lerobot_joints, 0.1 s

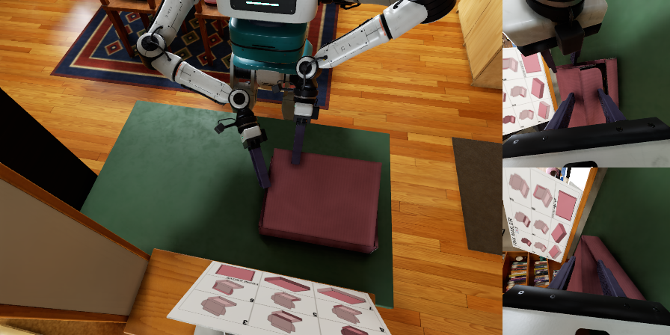R joints 78 14 -102 90 -164 47 172, 611 98 112, 75 44 -50, -44 -25 -86, 54. L joints -61 145 44 125 48 -58 19, 514 177 137, 64 2 -77, -77 -3 -64, 57. Torso joints 328. Base. Camera 986 180 903, -46 -15 -87, -22 97 -5
{"right_j1.pos": 77.7, "right_j2.pos": 13.5, "right_j3.pos": -102.2, "right_j4.pos": 89.9, "right_j5.pos": -164.4, "right_j6.pos": 47.3, "right_j7.pos": 172.2, "right_grip.pos": 42, "left_j1.pos": -60.7, "left_j2.pos": 144.7, "left_j3.pos": 44.1, "left_j4.pos": 125.4, "left_j5.pos": 47.6, "left_j6.pos": -57.7, "left_j7.pos": 18.9, "left_grip.pos": 44, "t1.pos": 327.9, "forward.pos": 0.0, "left.pos": 0.0, "turn_left.pos": 0.0}

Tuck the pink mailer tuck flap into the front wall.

{"right_j1.pos": 76.8, "right_j2.pos": 12.7, "right_j3.pos": -103.2, "right_j4.pos": 88.1, "right_j5.pos": -163.4, "right_j6.pos": 46.4, "right_j7.pos": 171.7, "right_grip.pos": 45, "left_j1.pos": -61.1, "left_j2.pos": 144.8, "left_j3.pos": 43.9, "left_j4.pos": 124.6, "left_j5.pos": 47.0, "left_j6.pos": -57.5, "left_j7.pos": 19.0, "left_grip.pos": 44, "t1.pos": 326.9, "forward.pos": 0.2, "left.pos": 0.0, "turn_left.pos": 0.0}
